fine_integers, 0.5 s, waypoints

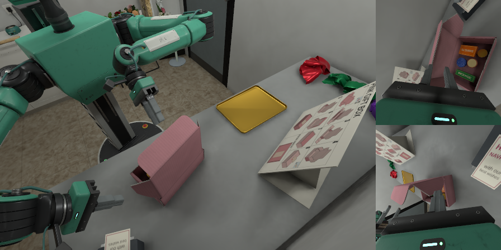R 654 -285 207, 22 64 -74, -2 -75 -66, 0. L 591 -50 275, 74 -24 -63, -66 -9 -74, 30. Base. Camera 933 -253 695, -46 44 -77, 77 63 -9
65396,-28497,20687,-24123,1206,-2639,0,59141,-5047,27549,-17663,18060,-10602,2960,0,0,0

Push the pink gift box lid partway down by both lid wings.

65460,-28424,20619,-24126,1213,-2629,46,58820,3857,28238,-26035,14525,-9711,1359,-35,-58,5
